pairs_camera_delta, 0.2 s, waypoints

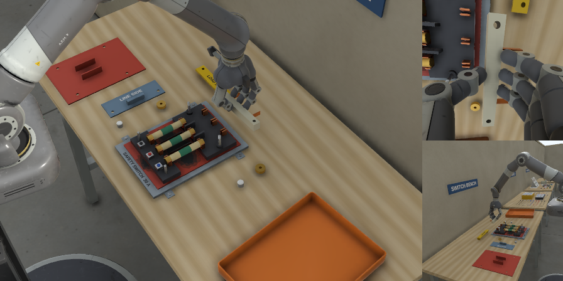R 68 -113 1827, 6 58 81, 80 -51 31, 16, tips 0 -21 176, 30 19 178, 0 19 178, -30 18 177. Base. Camera 2293, -4 -66 -75

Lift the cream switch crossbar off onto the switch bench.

position x=+41 y=+16 z=+22 rotation rx=+2.5 ry=+1.1 rz=-0.7 grip=-14 thumb thumb_x=+0 thumb_y=+22 thumb_z=-10 index index_x=+0 index_y=-14 index_z=-5 middle middle_x=+0 middle_y=-13 middle_z=-4 ring ring_x=+0 ring_y=-11 ring_z=-4 | base forward=+0 left=+0 turn_left=+0.0
